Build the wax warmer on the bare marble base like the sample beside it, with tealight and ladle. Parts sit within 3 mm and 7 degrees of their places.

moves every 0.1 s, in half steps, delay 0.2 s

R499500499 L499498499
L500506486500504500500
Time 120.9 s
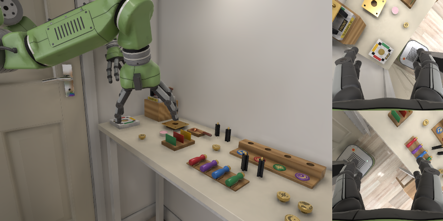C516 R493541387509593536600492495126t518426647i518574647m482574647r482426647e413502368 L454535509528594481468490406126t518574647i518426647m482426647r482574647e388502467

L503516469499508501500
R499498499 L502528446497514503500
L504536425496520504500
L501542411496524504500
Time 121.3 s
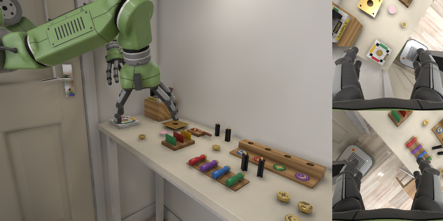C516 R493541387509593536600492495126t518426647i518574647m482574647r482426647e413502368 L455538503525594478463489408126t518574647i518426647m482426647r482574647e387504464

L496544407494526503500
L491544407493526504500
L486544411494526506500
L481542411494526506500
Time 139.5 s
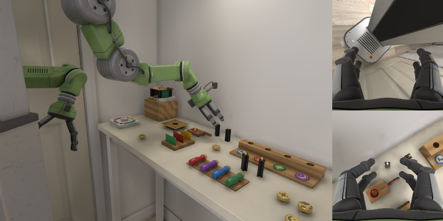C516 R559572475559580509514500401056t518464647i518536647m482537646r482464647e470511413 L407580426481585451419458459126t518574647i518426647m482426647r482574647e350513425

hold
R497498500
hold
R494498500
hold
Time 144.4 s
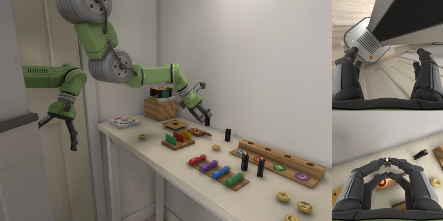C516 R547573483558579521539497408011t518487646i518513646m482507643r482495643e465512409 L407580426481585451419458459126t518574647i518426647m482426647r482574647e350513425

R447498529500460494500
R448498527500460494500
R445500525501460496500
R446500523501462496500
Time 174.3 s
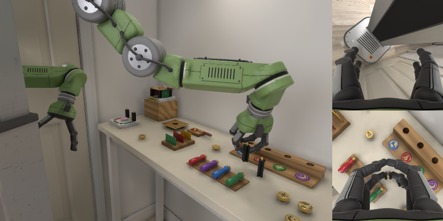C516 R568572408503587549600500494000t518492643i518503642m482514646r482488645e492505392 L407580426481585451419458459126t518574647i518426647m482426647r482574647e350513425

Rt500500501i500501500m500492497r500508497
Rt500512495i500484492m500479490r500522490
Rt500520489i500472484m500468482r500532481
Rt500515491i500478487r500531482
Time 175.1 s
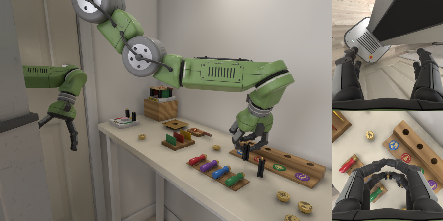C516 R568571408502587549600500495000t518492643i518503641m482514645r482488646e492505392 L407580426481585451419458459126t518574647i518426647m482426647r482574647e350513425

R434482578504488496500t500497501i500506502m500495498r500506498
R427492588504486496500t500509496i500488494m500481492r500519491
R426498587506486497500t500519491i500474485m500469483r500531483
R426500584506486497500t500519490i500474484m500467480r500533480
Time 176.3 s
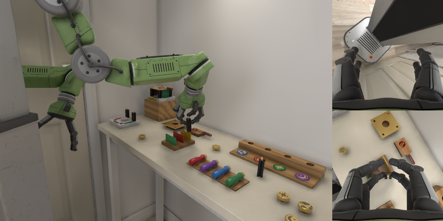C516 R525565456495583555597492521010t518485644i518511645m482515646r482487646e456510399 L407580426481585451419458459126t518574647i518426647m482426647r482574647e350513425

R413500572506486497500t500514493i500480488m500469483r500531482e473504473
R412500570506486497500t500506497i500490495m500477489r500523489e483504472 Le500502500
R413498569507486499500t500499500i500499500m500487495r500513495
R412500567507486499500t500492503i500509504m500497499r500503499
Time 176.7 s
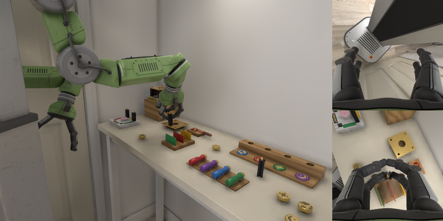C516 R507565471491581558595489530000t518493642i518503641m482513645r482488645e448510394 L407580426481585451419459459126t518574647i518426647m482426647r482574647e350513425

R410500566507486499500t500492503i500510504m500498499r500502499
R407500566507486499500t500497501i500505502m500494498r500506498
R407500563507486499500t500510496i500487494m500480492r500520491
R407500563508486500500t500521490i500473484m500469483r500532482
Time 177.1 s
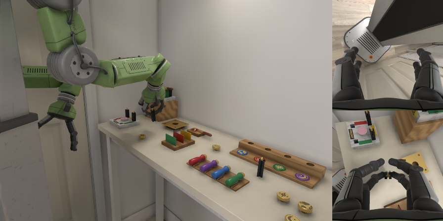C516 R487565485487579560591486539010t518485645i518511645m482515646r482486646e448510388 L407580426481585451419458459126t518574647i518426647m482426647r482574647e350513425

R406500562508486500500t500519490i500474484m500467481r500533480
R404500560506486500500t500510495i500485492m500473486r500527485
R404500558506486500500t500503499i500494498m500482492r500518492
R403500556506486500500t500496501i500504502m500492497r500508497
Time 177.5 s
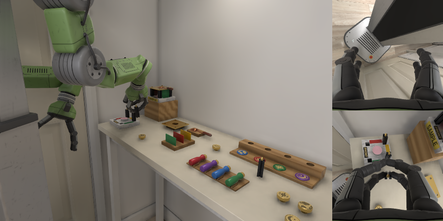C516 R467565498481576562587483547000t518493642i518503641m482513645r482488645e453511387 L407580426481585451419458459126t518574647i518426647m482426647r482574647e350513425

R404504555506486500500t500492503i500510504m500498500r500502500
R409512550506486500500m500498499r500503499
R427524540506490500500t500503499i500497499m500488495r500512495
R458536523503494500500t500515493i500480489m500475487r500525487
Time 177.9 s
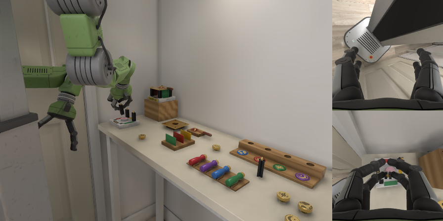C516 R447566510476574562581481555006t518487644i518509644m482515646r482487646e457512393 L407580426481585451419458459126t518574647i518426647m482426647r482574647e350513425

R483536509t500521488i500471482m500466480r500534479
R496522501t500514492i500480487m500469482r500531481
Rt500507497i500490495m500477490r500523489
Rt500499500i500499500m500487495r500513494
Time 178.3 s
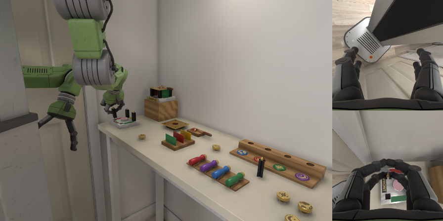C516 R439573514474574562579480558000t518493642i518503641m482513645r482488645e458513399 L406580426481585451419458459126t518574647i518426647m482426647r482574647e350513425

Rt500493503i500509504m500497499r500503499
Rt500492503i500510504m500498499r500502499
Rt500496502i500506503m500496499r500504499
Rt500509496i500488494m500481492r500518492
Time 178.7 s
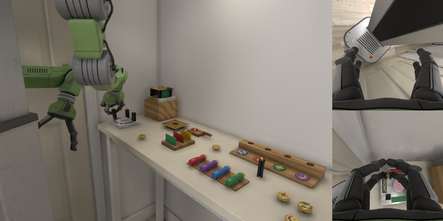C516 R439573514474573562579480558003t518488644i518507643m482515646r482487646e458513399 L406580426481585451419458459126t518574647i518426647m482426647r482574647e350513425

Rt500520490i500474485m500469484r500530483
Rt500520489i500473483m500467480r500534479
Rt500511494i500485491m500473485r500528484
R500504497t500504498i500494497m500482491r500519491
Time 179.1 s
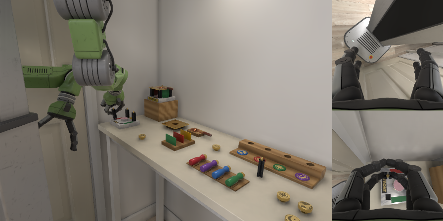C516 R439573514474573562579480558000t518493642i518503641m482513645r482488645e458513399 L406580426481585451419458459126t518574647i518426647m482426647r482574647e350513425

R500508497t500497501i500503502m500491497r500510496
R500508500501500501500t500492503i500510505m500498500r500502500
R500506500
R500502497t500502499i500498499m500489495r500512495
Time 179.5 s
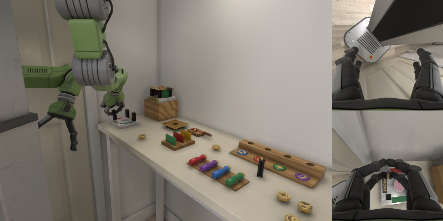C516 R439574514473573562579480558000t518490643i518505642m482514646r482487646e458513399 L406580426481585451419458459126t518574647i518426647m482426647r482574647e350513425

R499500493t500515493i500481489m500475487r500525487
R499500493t500522489i500471482m500466480r500534479
R499500496496500499500t500515492i500479487m500468482r500532481
R500500503487500502500t500507497i500489494m500477489r500524488
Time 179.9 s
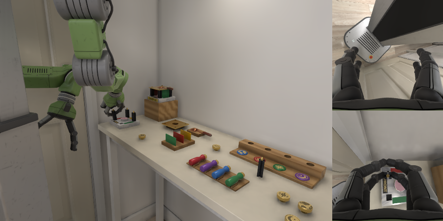C516 R439575513473573563579480557000t518492642i518504641m482513645r482488645e458513399 L407580426481585451419458459126t518574647i518426647m482426647r482574647e350513425

R502502510479500504500t500500499i500498500m500486495r500514494
R503504511475500503500t500493503i500508504m500496499r500505499
R502504513475498503500t500492503i500510504m500498499r500502499
R502506513479498502500t500495502i500507503m500496499r500504499
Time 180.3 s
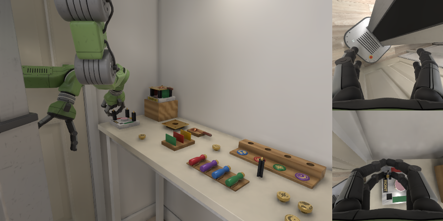C516 R439576514472579555580487559000t518491642i518504642m482514646r482488646e458513403 L407580426481585451419458459126t518574647i518426647m482426647r482574647e350513425

R502506510483500503500t500509496i500489494m500482492r500518491
R501506507486500503500t500520490i500474484m500469483r500531482
R500504506487500502500t500520489i500473483m500467480r500533479
Rt500511494i500485491m500472485r500528484
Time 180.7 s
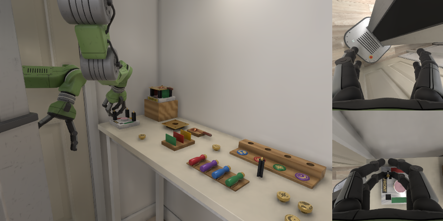C516 R439577517470585543579497561000t518491643i518505642m482514646r482488646e458511413 L406580426481585451419458459126t518574647i518426647m482426647r482574647e350513425

Rt500503499i500494498m500481492r500519492
Rt500497502i500504503m500491497r500509497
Rt500492503i500511505m500498500r500502500
R500500497
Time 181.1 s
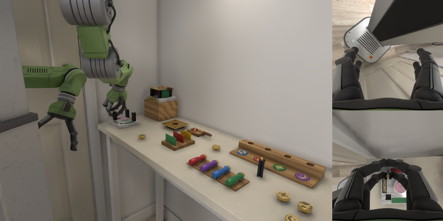C516 R439578517470587539579500561000t518492642i518504641m482514645r482488645e458510417 L406580426481585451419458459126t518574647i518426647m482426647r482574647e350513425

Rt500499500i500501500m500492497r500509497
Rt500513495i500482491m500478490r500522489
Rt500522489i500470482m500467481r500533480
Ri500476485m500467481r500533480
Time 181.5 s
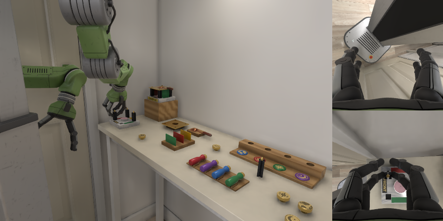C516 R439578517470587539579500561000t518490643i518506643m482514646r482487646e458510417 L406580426481585451419458459126t518574647i518426647m482426647r482574647e350513425

Rt500511494i500484491m500472485r500529484
Rt500504498i500493497m500480491r500520491
Rt500497501i500503501m500490496r500510496
Rt500492503i500511505m500498500r500502500
Ri500510504
Rt500501500i500499500m500490497r500510497
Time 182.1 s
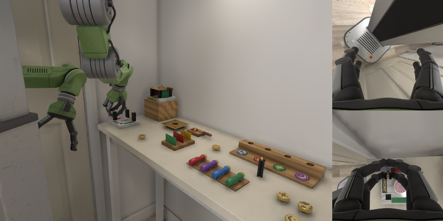C516 R439578517470587539579500561000t518490643i518505642m482514646r482487646e458510417 L406580426481585451419458459126t518574647i518426647m482426647r482574647e350513425

Rt500514494i500482490m500477489r500524488
Rt500522488i500470481m500466480r500534479
Rt500516491i500478486r500533480
Rt500508496i500488494m500476488r500524488
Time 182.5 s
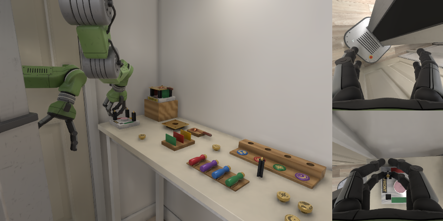C516 R439578517470587539579500561000t518492643i518504641m482514646r482488646e458510417 L406580426481585451419458459126t518574647i518426647m482426647r482574647e350513425

Rt500501500i500498500m500485494r500515494
Rt500494502i500508503m500495498r500505498
Rt500492502i500510504m500498499r500502499
Rt500494502r500503499
Rt500506497i500491496m500484493r500516493
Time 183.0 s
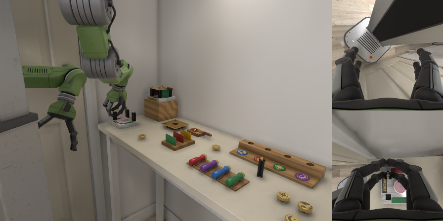C516 R439578517470587539579500561002t518489644i518507642m482514646r482487646e458510417 L406580426481585451419458459126t518574647i518426647m482426647r482574647e350513425

Rt500518492i500476487m500472486r500529485
Rt500521489i500472483m500467481r500533480
Rt500515492i500480487
Rt500508496i500489494m500476488r500524488
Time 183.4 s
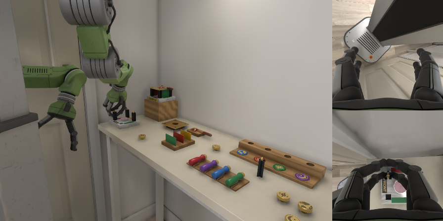C516 R439578517470587539579500561000t518493642i518503641m482513645r482488645e458510417 L406580426481585451419458459126t518574647i518426647m482426647r482574647e350513425

Rt500501499i500498499m500485494r500515493
Rt500494502i500508503m500495498r500505498
Rt500492503i500510505m500498500r500502500
Ri500509504
Rt500507497i500491496m500483493r500517493
Rt500519491i500475485m500471484r500530484
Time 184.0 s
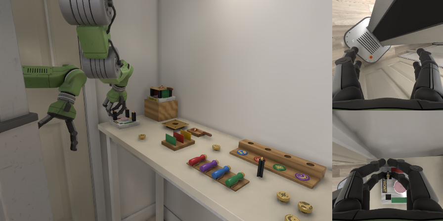C516 R439578517470587539579500561006t518488644i518509643m482515646r482487646e458510417 L406580426481585451419458459126t518574647i518426647m482426647r482574647e350513425

Rt500521489i500472482m500467480r500534479
Rt500513493i500480488m500468482r500532481
Rt500504497i500491495m500478489r500522488
Rt500485503i500514504m500500498r500499498
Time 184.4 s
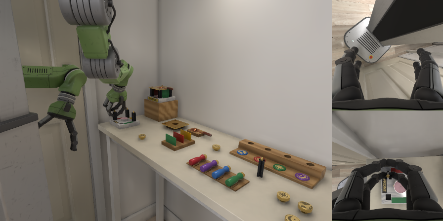C516 R439578517470587539579500561000t518493642i518503640m482513645r482488645e458510417 L406580426481585451419458459126t518574647i518426647m482426647r482574647e350513425

Rt500472504i500532506m500518501r500480501
Rt500472504i500534506m500522501r500476501
Rt500483502i500523503m500521502r500479502
Rt500495501i500509501m500509501r500491501
Ri500502500r500498500
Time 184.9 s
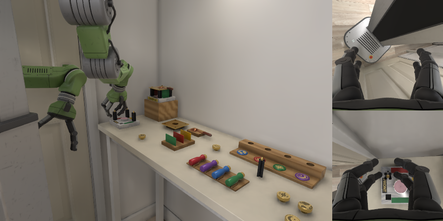C516 R439578517470587539579500561044t518468646i518528646m482526646r482474646e458510417 L406580426481585451419458459126t518574647i518426647m482426647r482574647e350513425

Rt500501500
Ri500499500m500499500
Rt500501500
hold
Rt500501500
R500498497t500501500i500499500
hold
R500498497
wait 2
